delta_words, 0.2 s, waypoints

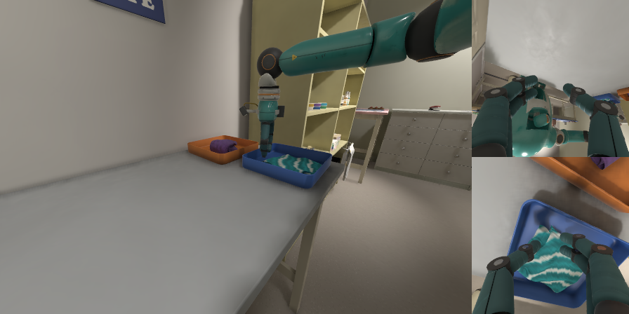R 92 147 474, 1 100 4, 25 -4 97, 29, tips 0 -24 146, 12 23 147, -12 23 147. L -499 5 44, 59 80 -9, 12 2 99, 40, tips 0 29 145, 12 -28 147, -12 -29 147. Base. Head -46 20. Camera 204, 0 34 94, 100 0 0

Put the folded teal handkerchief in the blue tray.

R up 3 near 1 tipnear 2 open 1t500500500i500500500m500500500 L right 0 open 1t500500500i500499500m500500500
